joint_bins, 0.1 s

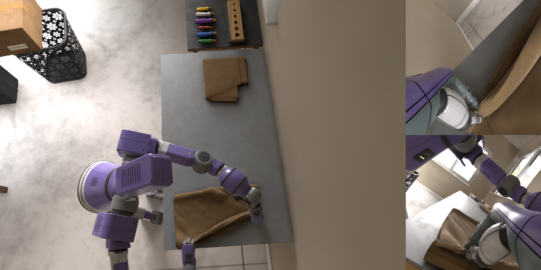R joints 87 77 -73 104 148 -69 -98, 373 -205 40, -10 49 -87, -17 85 50, 0, tips 14 39 124, 21 48 125, 3 48 125, -13 47 122. L joints 112 2 -68 36 74 -66 -47, 703 1 35, 16 27 -95, -32 92 21, 0, tips 16 -39 124, 21 -55 126, 1 -51 125, -12 -47 122. Torso joints 328. Base. Camera 479 -150 1627, -7 32 -95, 99 17 -2

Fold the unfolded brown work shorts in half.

128 128 128 127 128 127 127 0 128 128 128 128 128 128 128 128 128 128 128 128 128 128 128 128 128 128 128 0 128 128 128 128 128 128 128 128 128 128 128 128 128 128 128 128
